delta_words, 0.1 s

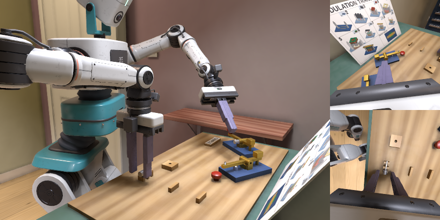R -69 316 643, 0 100 0, 81 0 -58, 42. L 220 236 787, 20 64 -74, -96 0 -26, 0. Base. Camera 359, 0 22 98, 100 0 0

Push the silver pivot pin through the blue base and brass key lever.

R down 8 away 1 tipright 1 L right 0 open 1 B500500500
